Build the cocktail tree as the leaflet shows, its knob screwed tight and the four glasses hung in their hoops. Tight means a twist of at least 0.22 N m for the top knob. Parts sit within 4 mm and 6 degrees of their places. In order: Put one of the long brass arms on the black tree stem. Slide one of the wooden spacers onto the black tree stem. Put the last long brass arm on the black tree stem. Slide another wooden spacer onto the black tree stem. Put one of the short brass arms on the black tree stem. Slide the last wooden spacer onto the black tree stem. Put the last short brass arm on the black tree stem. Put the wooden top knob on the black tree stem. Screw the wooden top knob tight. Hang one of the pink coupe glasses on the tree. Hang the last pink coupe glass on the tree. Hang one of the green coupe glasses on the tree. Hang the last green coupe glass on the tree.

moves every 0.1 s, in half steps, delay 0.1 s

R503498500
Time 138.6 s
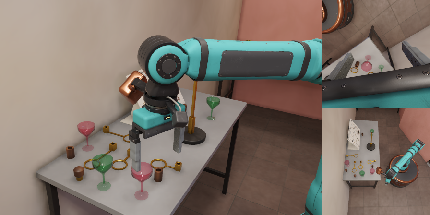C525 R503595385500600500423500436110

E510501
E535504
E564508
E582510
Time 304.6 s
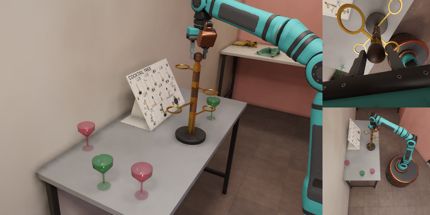C525 R544579551499600500596501526046

R501498498
hold
hold
R501498498500500500460
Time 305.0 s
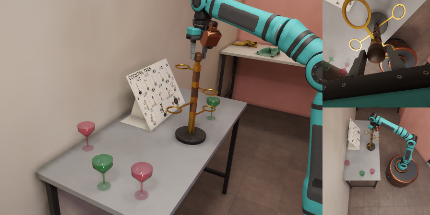C525 R544579551499600500591501541046

R501498498500500500460
R501498498500500500460
hold
R503498499500508500500
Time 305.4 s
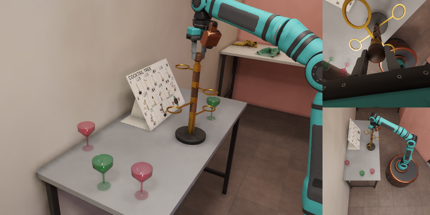C525 R544579551499600500591501541036

R503498499500544500500
R503498499500588500500
R503498499498620499500
R502498498498634500500
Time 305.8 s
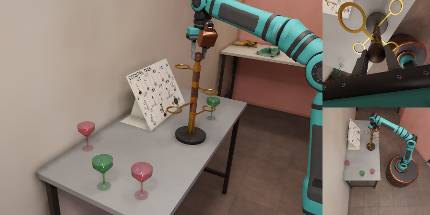C525 R544579551499600500599501514036

R502498498498638500500
R502498498498640500500
R501498497498640501500
R501498497498640501500
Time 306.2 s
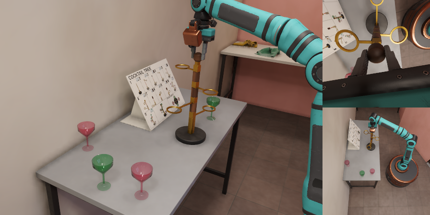C525 R544579551500600501580501440036

R501498499499640501500
R501498498499642502500
R501498498497642501500
R500498498498642501500
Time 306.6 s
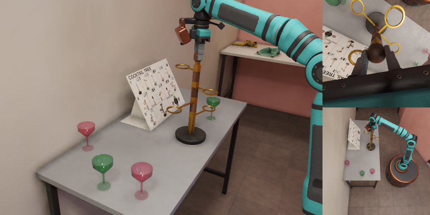C525 R544579551500600501512501401036

R500498500498640502500
R500498500498634502500
R500498500499596503500
R500498500499554503500
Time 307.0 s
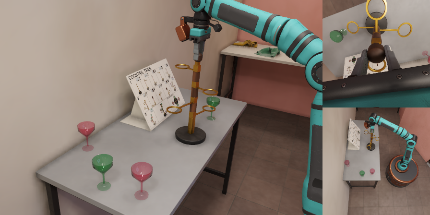C525 R544579551500600500439501420036

hold
hold
hold
hold
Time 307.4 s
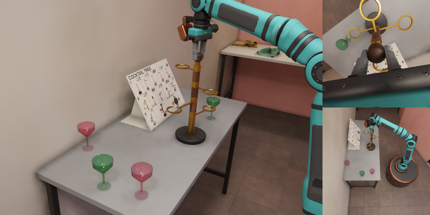C525 R544579551500600500428501431036

hold
R500498500500538503500
R500498500500578503500
R500498500500608503500
R500498500499612502500
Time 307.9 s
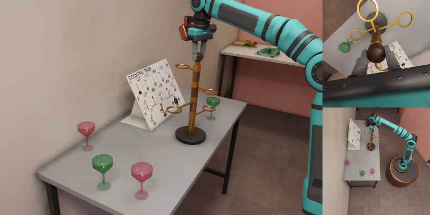C525 R544579551500600500417501444036

R500498500499584502500
hold
hold
hold
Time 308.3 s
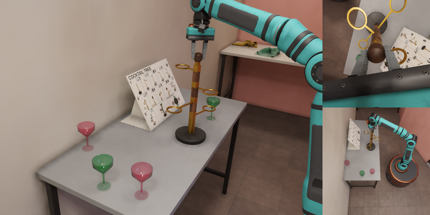C525 R544579551500600500401500490036

hold
hold
hold
R502498500500542502500
R502498500500574502500
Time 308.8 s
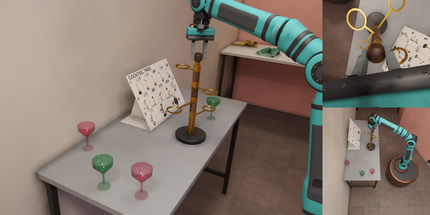C525 R544579551500600500400500492036

R502498500500572502500
hold
hold
hold
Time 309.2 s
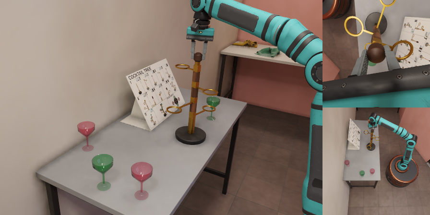C525 R544579551500600500403500523036

hold
hold
hold
R502498500500506502540
R502498500500506502540
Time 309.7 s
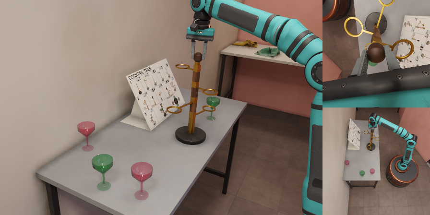C525 R544579551500600500403500525037

R501498498500506502540
R501498498500504500532
hold
hold
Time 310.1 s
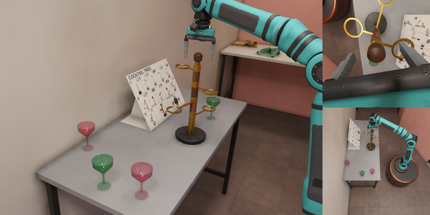C525 R544579551499600500404499527100

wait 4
R499498496
hold
hold
hold
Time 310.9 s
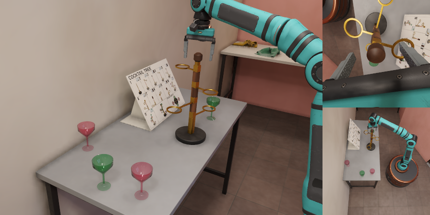C525 R544579551500600500404500528100

hold
R501468498502496499500
R499440498502492499500
R490420493504482499500
R477422490506470498500
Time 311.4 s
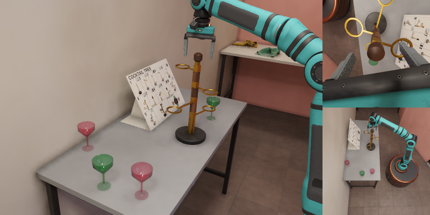C525 R544575551500600500403500526100

R456442480510462500500
R435466472514458499500
R412492462518458500500
R394512456520460500500
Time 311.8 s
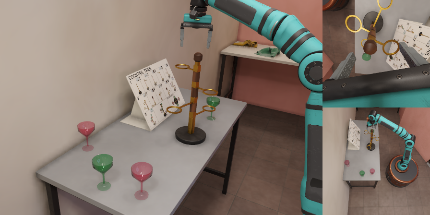C525 R538565548500600505400499508100

R385526454522464502500
R382534453522466503500
R382542453522468504500
R382548453520470505500
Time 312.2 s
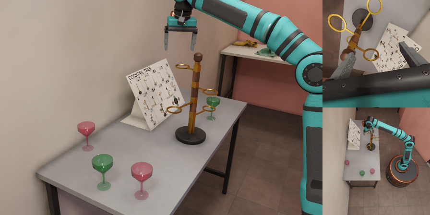C525 R520568541498599517401500486100

R383554453521470506500
R385560456520468509500
R389566458522466510500
R392572462522464511500
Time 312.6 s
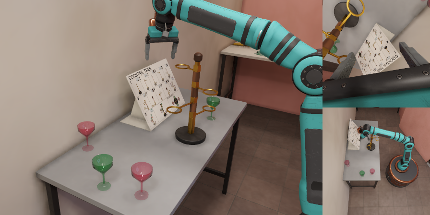C525 R500577534492596527405501469100

R397580467521462512500
R400584469518462513500
R402588468516460513500
R404590467514460513500
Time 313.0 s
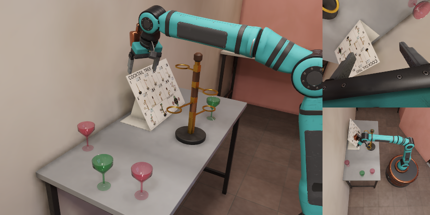C525 R482590528480591535414501450100

R402590467514460512500
R402590467512462511500
R402590464509462511500
R401590465506462511500
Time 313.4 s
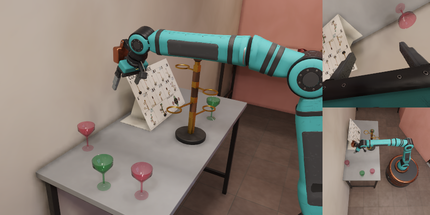C525 R466605523467587537427501432100

R403588465505462511500
R403590467505460509500
R405588472505460509500
R410588479504460509500
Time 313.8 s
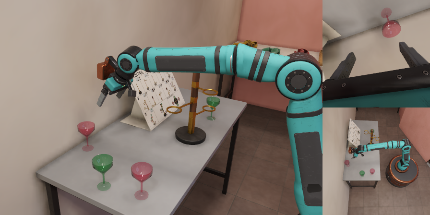C525 R449620517455584531444501417100

R424580490502466508500
R438572499501474506500
R454558506500482504500
R466546508
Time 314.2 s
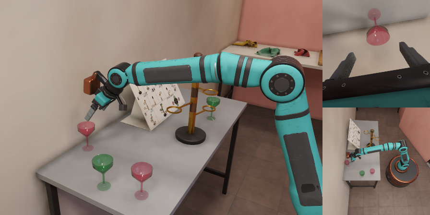C525 R436634515447582523461501408100

R481526507
R493512503
hold
hold
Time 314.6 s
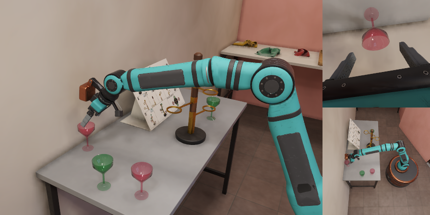C525 R431640516445581521465500406100

hold
hold
R503496501
R503496503
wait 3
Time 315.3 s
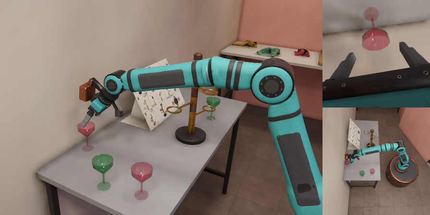C525 R431640516445581521465500406100

R492514503501500502500
R481532507
R470548511
R467550514
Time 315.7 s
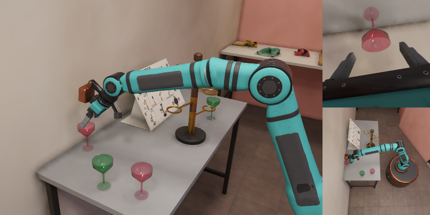C525 R429643517445581521465500406100

R473542512
R480530510
R489516504
hold
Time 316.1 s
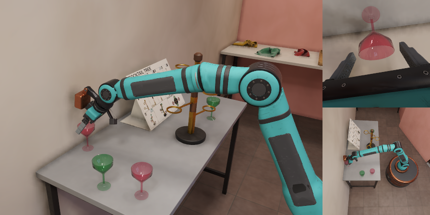C525 R424651519445581521465500406100

R500498500
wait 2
R502498499500500500497
hold
R502496499500500500497
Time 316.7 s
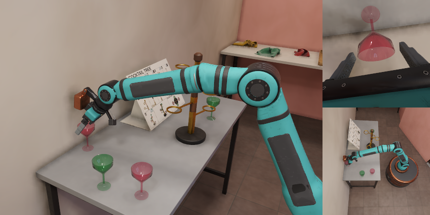C525 R424651519445581521465500406097

hold
R503496501500500500497
hold
R503498501500500500497
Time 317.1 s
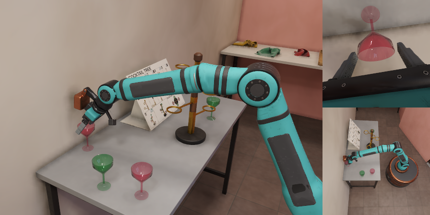C525 R424651519445581521465500406091

R502496499
R502496499500500500497
hold
R504496499501500502497
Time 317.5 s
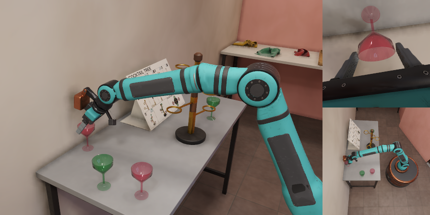C525 R424651519445581521465500406085

hold
R504496499500500500497
hold
R502496499500500500497
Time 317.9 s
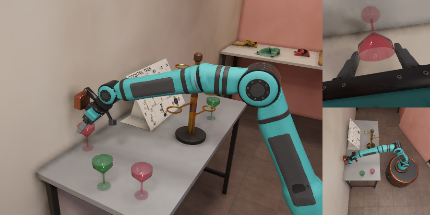C525 R424651519445581521465500406079

hold
R503496501500500500497
hold
R503498501500500500497
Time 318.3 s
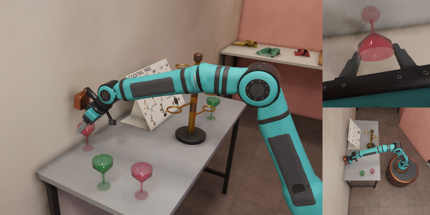C525 R424651519445581521465500406073

hold
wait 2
R509470501500504500500
R518444502500508500500
R544418505500512500500
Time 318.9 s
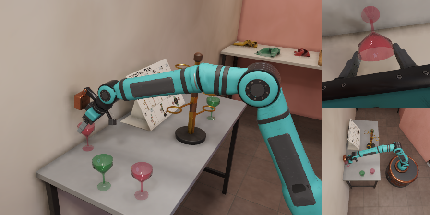C525 R424651519445581521465500406073

R571406507501512502500
R593408510500510500500
R605408511500508500500
R610414510500506500500
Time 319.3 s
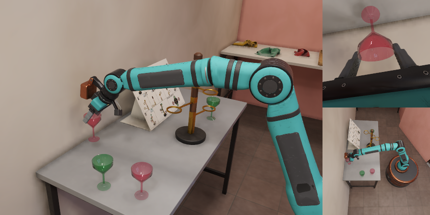C525 R433637520446581524459500409073

R612416510
R615418510500504500500
R617420513500506500500
R619422512500508500500
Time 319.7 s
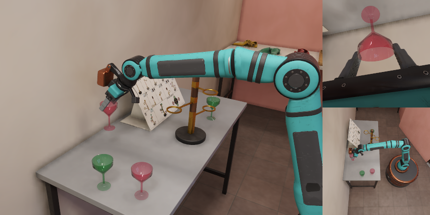C525 R451624522447580526457500410073

R620424512500508500500
R621428513500510500500
R622430513502510499500
R626436514501512497500
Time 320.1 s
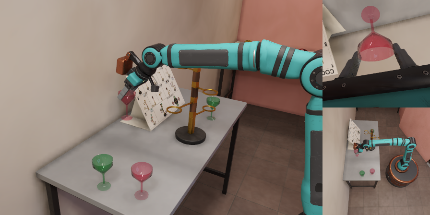C525 R470612524447580528453500412073

R628440511499510498500
R632446512500510500500
R630450511500508500500
R629456512502508499500
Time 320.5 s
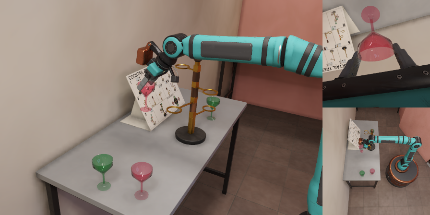C525 R490602526449580531448500415073

R625462511
R608476509500506500500
R590492506500506500500
R560512503500506500500
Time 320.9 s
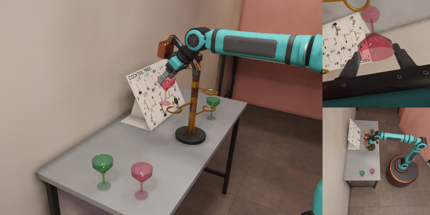C525 R511596528451580533445500417073

R533526502501506497500
R516522501
hold
R504502499
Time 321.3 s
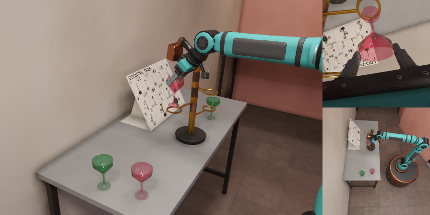C525 R518599528452581535442501419073

hold
hold
hold
R503502498
R505508497
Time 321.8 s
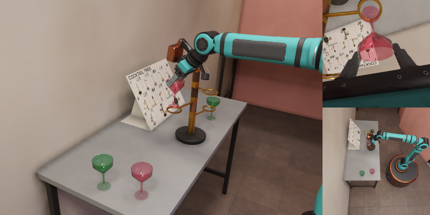C525 R518600529453581535442501419073

R505514497
R503518498
R502522499
R502528499
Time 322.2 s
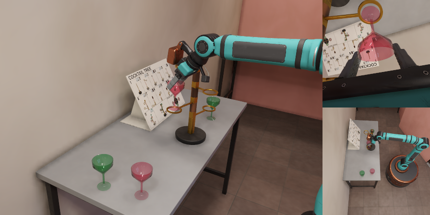C525 R519603528453581535442501419073

R502540499
R502554499
R502570499
R502578499
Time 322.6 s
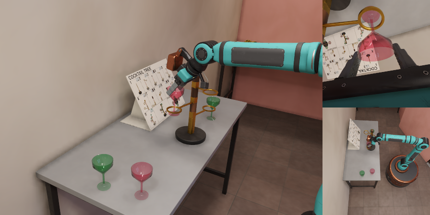C525 R518610528453581535442501419073

R502576499
R502564499
R502548499
R503532498
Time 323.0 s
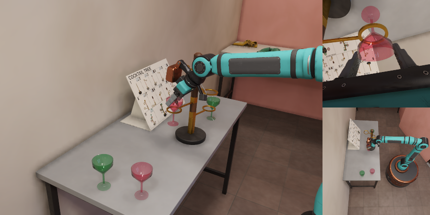C525 R518622528453581535442501419073

R503516498
R503506498
hold
R502500499
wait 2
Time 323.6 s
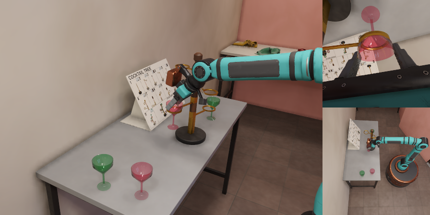C525 R518626528453581535442501419073

R502500499498500501527
hold
R502498499
hold
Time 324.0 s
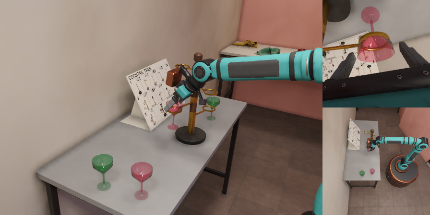C525 R518626528452581535442500419100

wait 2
R516474488
R529450475499498498500
R538432458498496497500
R535432443497492495500
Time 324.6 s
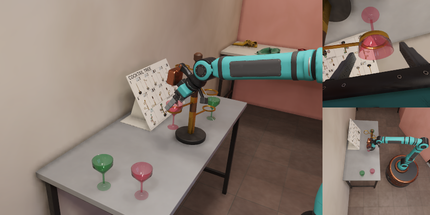C525 R520623527452581534442500419100

R519448423495488493500
R499468403495486493500
R480490386494482492500
R465508378495482492500
